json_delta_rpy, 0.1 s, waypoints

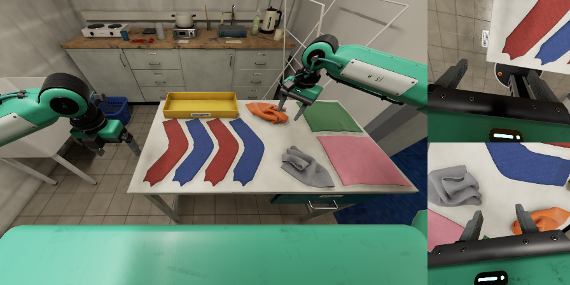R 561 -288 1066, 1 0 -100, 70 71 0, 60. L 394 309 1043, 0 0 -100, 0 -100 0, 110. Base. Head 0 52. Camera 130 0 1427, 62 0 -79, 0 -100 0

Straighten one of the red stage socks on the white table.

{"right": {"position": {"x": -4.1, "y": 6.3, "z": -2.7}, "rotation": {"roll": 0.0, "pitch": 0.0, "yaw": -2.0}, "grip": 0.45}, "left": {"position": {"x": 6.8, "y": -7.7, "z": -1.7}, "grip": 0.64}, "base": {"forward": 0.0, "left": 0.5, "turn_left": 0.0}, "head": {"pan": 1.0, "tilt": 0.0}}
